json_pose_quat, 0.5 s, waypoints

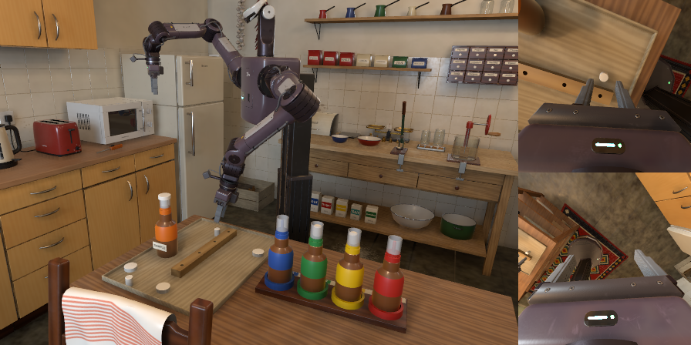R 488 -338 494, 0 0 -100, 0 -100 0, 110. L 321 277 85, 21 -15 -97, -55 -83 0, 40. Base. Camera 613 1502 646, -33 -90 -29, -94 33 3
{"right": {"position": [0.488, -0.338, 0.494], "rotation": [0.000, -1.000, 0.000, 0.001], "gripper": 0.110}, "left": {"position": [0.321, 0.277, 0.085], "rotation": [0.039, 0.949, -0.287, 0.125], "gripper": 0.040}, "base": [0.000, 0.000, 0.000]}

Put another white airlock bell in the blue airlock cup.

{"left": {"position": [0.330, 0.273, 0.045]}}
